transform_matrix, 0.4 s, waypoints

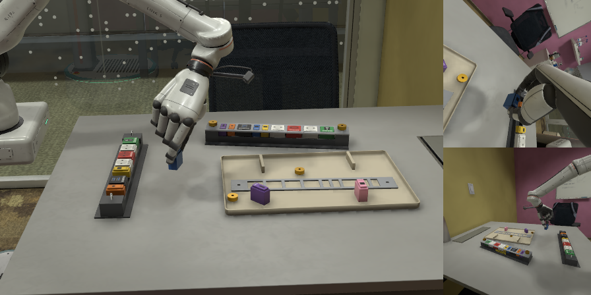R 561 -270 120, -31 11 -94, -36 -93 1, 22, tips 21 37 176, 21 96 177, 9 65 89, -14 61 79, -31 59 72. Base. Camera 558 -1625 741, 8 91 -41, 100 -9 -2
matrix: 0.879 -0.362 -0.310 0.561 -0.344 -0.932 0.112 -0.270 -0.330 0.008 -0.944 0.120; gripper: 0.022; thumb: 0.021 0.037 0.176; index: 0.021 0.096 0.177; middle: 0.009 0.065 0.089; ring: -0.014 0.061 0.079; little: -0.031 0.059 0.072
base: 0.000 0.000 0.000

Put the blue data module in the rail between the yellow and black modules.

matrix: 0.622 -0.747 -0.234 0.515 -0.703 -0.665 0.254 -0.251 -0.345 0.007 -0.938 0.120; gripper: 0.006; thumb: 0.022 0.052 0.172; index: 0.023 0.081 0.174; little: -0.030 0.059 0.073
base: 0.001 -0.001 0.000
